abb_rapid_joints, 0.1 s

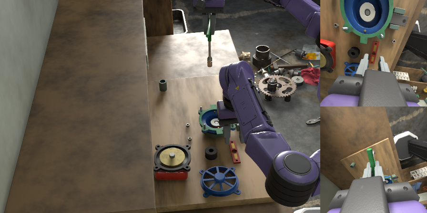R joints 107 67 103 102 -8 -158 -153, 452 -339 215, 0 0 -100, -99 17 0, 11. L joints 97 30 93 112 -44 -115 34, 408 39 76, 0 0 -100, -100 -7 0, 32. Torso joints 606. Base. Camera 538 1027 982, 6 -78 -62, -100 -1 -7
T_ROB_R: MoveAbsJ [106.9,67.0,103.0,101.5,-8.0,-157.7,-153.1], vmax, fine, tool0;
T_ROB_R: g_MoveTo 11.1;
T_ROB_L: MoveAbsJ [97.4,30.2,93.0,111.9,-43.7,-114.7,33.9], vmax, fine, tool0;
T_ROB_L: g_MoveTo 31.6;
Set_torso [606.2];
Set_base [0.0,0.0,0.0];

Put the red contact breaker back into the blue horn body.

T_ROB_R: MoveAbsJ [107.2,67.0,102.9,101.6,-7.8,-157.8,-153.0], vmax, fine, tool0;
T_ROB_R: g_MoveTo 0.0;
T_ROB_L: MoveAbsJ [95.7,30.9,92.5,112.9,-45.9,-113.9,33.6], vmax, fine, tool0;
Set_base [-0.2,0.0,0.0];
